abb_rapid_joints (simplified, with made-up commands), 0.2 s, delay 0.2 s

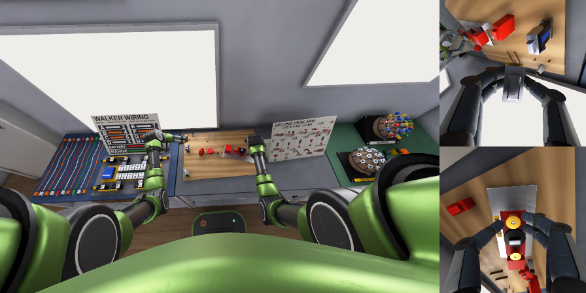R joints 0 4 84 -13 -50 -159, 552 -244 812, 0 0 -100, -96 28 0, 30, tips 0 -24 145, 12 23 146, -12 23 146. L joints 11 14 76 15 -60 -118, 633 192 878, 25 -73 -63, 51 66 -56, 13, tips 0 15 145, 12 -15 146, -12 -15 146. Torso joints 715. Base. Camera 100 -5 1703, 49 -4 -87, -8 -100 0
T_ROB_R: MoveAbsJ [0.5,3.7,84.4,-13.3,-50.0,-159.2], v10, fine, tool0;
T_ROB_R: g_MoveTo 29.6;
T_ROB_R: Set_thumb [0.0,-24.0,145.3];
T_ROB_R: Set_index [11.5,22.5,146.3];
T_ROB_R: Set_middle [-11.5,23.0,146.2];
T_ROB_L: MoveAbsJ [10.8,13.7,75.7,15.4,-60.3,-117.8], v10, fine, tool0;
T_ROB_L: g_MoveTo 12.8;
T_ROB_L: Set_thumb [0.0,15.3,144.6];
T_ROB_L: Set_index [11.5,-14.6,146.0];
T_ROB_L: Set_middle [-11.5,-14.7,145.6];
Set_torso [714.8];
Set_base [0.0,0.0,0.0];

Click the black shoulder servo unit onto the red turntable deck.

T_ROB_R: MoveAbsJ [1.1,3.6,84.2,-10.4,-48.8,-163.6], v60, fine, tool0;
T_ROB_R: g_MoveTo 29.7;
T_ROB_R: Set_thumb [0.0,-23.9,145.3];
T_ROB_R: Set_index [11.5,22.0,146.2];
T_ROB_R: Set_middle [-11.5,23.1,146.1];
T_ROB_L: MoveAbsJ [10.8,13.7,75.8,15.4,-60.4,-117.8], v10, fine, tool0;
T_ROB_L: g_MoveTo 0.5;
T_ROB_L: Set_thumb [0.0,-14.3,128.0];
T_ROB_L: Set_index [11.5,12.4,132.0];
T_ROB_L: Set_middle [-11.5,11.2,131.8];
